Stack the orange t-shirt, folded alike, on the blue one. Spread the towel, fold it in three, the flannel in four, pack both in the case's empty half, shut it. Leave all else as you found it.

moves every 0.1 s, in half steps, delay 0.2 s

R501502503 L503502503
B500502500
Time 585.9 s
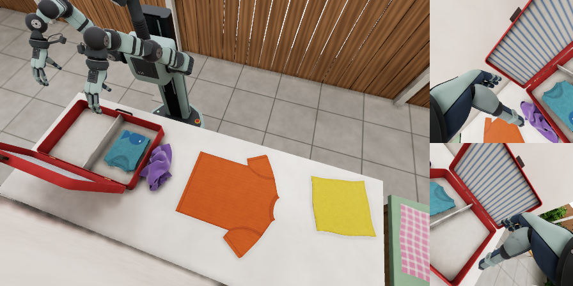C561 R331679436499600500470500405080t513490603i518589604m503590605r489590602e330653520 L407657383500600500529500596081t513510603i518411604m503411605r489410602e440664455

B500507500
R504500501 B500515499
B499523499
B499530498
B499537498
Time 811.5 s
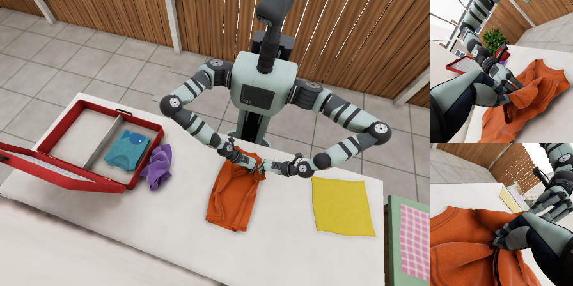C561 R551763360519598495594481472000t512531605i517540605m504539606r490538603e465682393 L562744353467594511589534469000t512469606i518460605m503461606r489462602e659683363

hold
R499502502
hold
hold
hold
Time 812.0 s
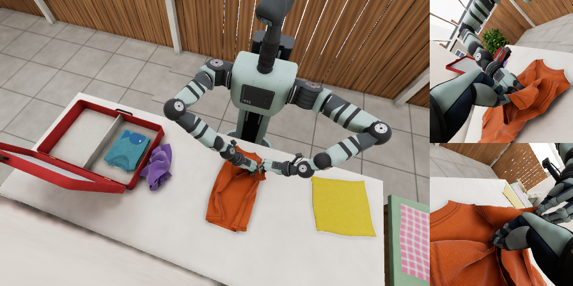C561 R551766360516599495594483472000t512532605i517540605m504539606r490538603e467683392 L562743353467594511589534469000t512469606i518460605m503461606r489462602e659683363

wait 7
R502502501t503522490i499488494m500494496r500502500
R504502501t502510495i500499499m500503498r500507500
R506502500t501497499i501511501m500511499r499516502
R506502500t501493499i501513500m501511499r500512500
R504502499t501491500i500512499m500513500
R504502499t500494500i500506499m500507500r500504499
R504502499i500502500m500503500r500503499
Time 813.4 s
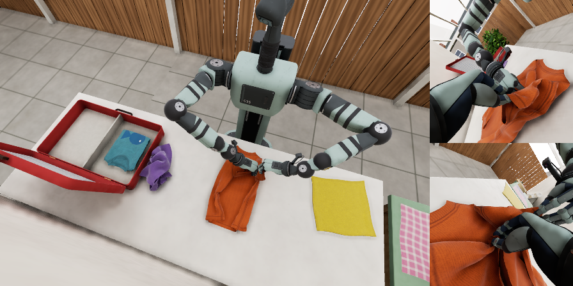C561 R553766359516599495594483472008t513529604i518551605m504549605r489551603e468683391 L562743353467594511589534469000t512469606i518460605m503461606r489462602e659683363

R504502501
Rt500506499r500498500
Rt501513497i499495499m500497499r500497500
Rt502520493i499491497m500495498
Rt502517494i499491497r500498500
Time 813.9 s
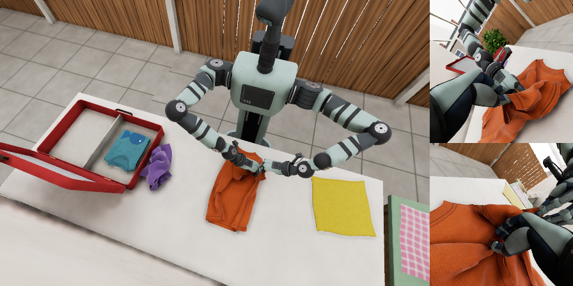C561 R553766359516599495594483472014t513527604i518554605m504554605r489553602e469683390 L562743353467594511589534469000t512469606i518460605m503461606r489462602e659683363

Rt501507498i500496499r500498500
Rt499485505i501505502m500504502r500503500
Rr500504500
Rt499486504
R500486500499500496500
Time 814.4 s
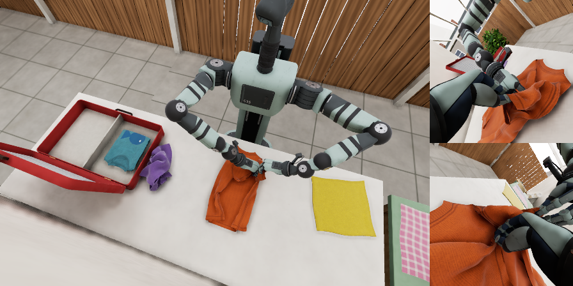C561 R553766359516599495594483472003t514535602i517550604m503551604r489551602e469683390 L562743353467594511589534469000t512469606i518460605m503461606r489462602e659683363

R498462499497500491500
R480440496494500485500e459480533
R457430490494500481500e444484547
R432436482494500481500e433488560
R416452474495500484500
